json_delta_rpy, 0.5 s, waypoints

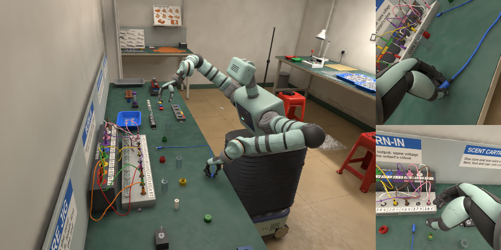R 631 -43 255, 19 54 -82, 85 -50 -13, 30, tips 12 18 104, 20 61 105, 5 61 105. L 481 319 13, 1 1 -100, -87 49 0, 11, tips 13 -28 105, 20 -50 106, 5 -52 106. Base. Camera 888 1200 747, -27 -85 -45, -96 27 5

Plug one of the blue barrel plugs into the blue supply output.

{"right": {"rotation": {"roll": -0.6, "pitch": 0.0, "yaw": 0.4}, "grip": 0.38, "thumb": {"thumb_x": 0.1, "thumb_y": -0.7, "thumb_z": 0.0}, "index": {"index_x": 0.0, "index_y": 0.1, "index_z": 0.0}, "middle": {"middle_x": 0.0, "middle_y": 0.1, "middle_z": 0.0}}, "left": {"position": {"x": 1.1, "y": 0.5, "z": -0.3}, "grip": 0.00, "thumb": {"thumb_x": 1.8, "thumb_y": -16.6, "thumb_z": -5.6}, "index": {"index_x": -1.9, "index_y": 9.0, "index_z": -2.8}, "middle": {"middle_x": 0.1, "middle_y": 7.3, "middle_z": -2.6}}, "base": {"forward": -0.1, "left": 0.0, "turn_left": 0.0}}
